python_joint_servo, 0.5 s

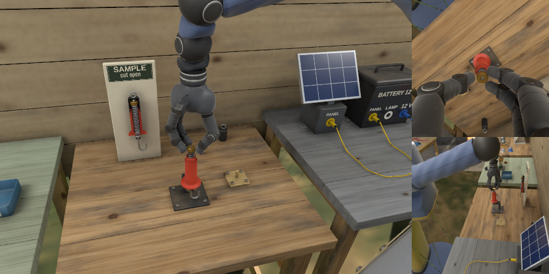R joints 115 17 -105 113 -74 19 146, 643 53 221, 0 0 -100, 77 64 0, 19, tips 0 -21 177, 15 21 178, -15 20 178. Torso joints 630. Base. Camera 60 318 678, 74 -38 -56, -44 -90 3
arm.servo_j([2.003, 0.290, -1.831, 1.967, -1.292, 0.326, 2.551])
arm.gripper.move(0.019)
arm.move_thumb(0.000, -0.021, 0.177)
arm.move_index(0.015, 0.021, 0.178)
arm.move_middle(-0.015, 0.020, 0.178)
torso.move(0.630)
base.move(0.000, 0.000, 0.000)

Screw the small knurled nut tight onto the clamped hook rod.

arm.servo_j([2.060, 0.276, -1.906, 1.970, -1.210, 0.355, 1.599])
arm.gripper.move(0.025)
arm.move_thumb(0.000, -0.025, 0.177)
arm.move_index(0.015, 0.023, 0.178)
arm.move_middle(-0.015, 0.023, 0.178)
